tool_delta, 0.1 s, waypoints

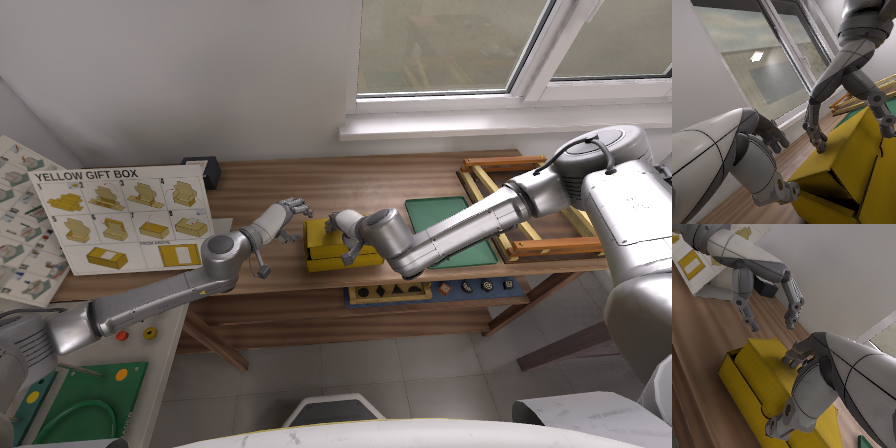R 16 599 417, -7 99 11, -52 -13 84, 87, tips 11 1 134, 25 104 135, 6 105 135, -11 101 131. L -93 572 456, 44 78 45, -41 61 -67, 54, tips 13 -16 134, 25 -86 135, 6 -86 135, -11 -87 132. Base. Camera 702, 0 78 63, 100 0 0

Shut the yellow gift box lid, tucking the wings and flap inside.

R498496497504500500493t499492500i497486504m500484502r500508500 L500499501500500500501t500500500i500500500m500500500r500500500 B500500500
